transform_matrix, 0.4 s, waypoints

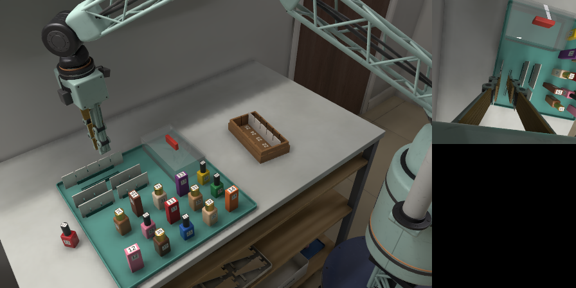R 667 727 121, -2 -2 -100, -99 -10 2, 20. Base. Camera -225 958 827, 62 -45 -64, -60 -80 -2
matrix: 0.105 -0.994 -0.017 0.667 -0.994 -0.105 -0.024 0.727 0.022 0.020 -1.000 0.121; gripper: 0.020
base: 0.000 0.000 0.000

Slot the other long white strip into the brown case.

matrix: 0.013 -1.000 -0.003 0.681 -1.000 -0.013 -0.001 0.765 0.001 0.003 -1.000 0.091
